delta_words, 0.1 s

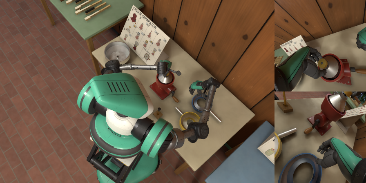R 427 1430 705, 13 98 -11, -80 17 57, 21, tips 15 29 124, 21 65 126, 4 65 125, -13 66 122, -28 68 109. L 208 1277 789, 2 100 -1, -38 0 -93, 41, tips 16 -18 125, 21 -74 125, 4 -74 125, -13 -74 121, -28 -78 110. Base. Camera 1502, 1 89 45, 100 -1 0

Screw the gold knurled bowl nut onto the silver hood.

R right 0 open 1t500500500i500500500m500500500r500500500l500500500 L right 1 down 1 near 3 ccw 25 close 1t500500500i500501500m500500500r500500500l500500500 B500500500
